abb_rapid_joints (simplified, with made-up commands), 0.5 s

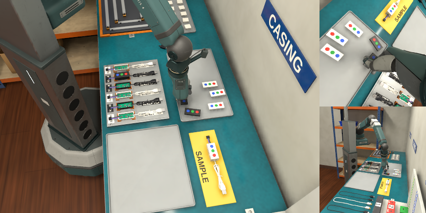R joints 90 57 82 41 51, 91 -556 37, 47 38 -80, -63 -49 -60, 0, tips 51 63 108, 21 42 63, 5 46 118. Torso joints 682. Base. Camera -467 -866 846, 46 33 -82, 57 -82 -1
MoveAbsJ [90.5,57.4,81.8,40.9,51.1], v10, fine, tool0;
g_MoveTo 0.0;
Set_thumb [50.7,62.6,107.7];
Set_index [20.9,41.7,63.4];
Set_middle [5.0,46.2,117.9];
Set_torso [681.7];
Set_base [0.0,0.0,0.0];

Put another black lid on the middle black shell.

MoveAbsJ [90.2,58.1,81.2,40.8,50.8], v10, fine, tool0;
Set_thumb [52.8,60.7,108.3];
Set_index [20.9,41.5,64.3];
Set_middle [5.0,46.4,117.9];
Set_base [0.1,0.0,0.0];
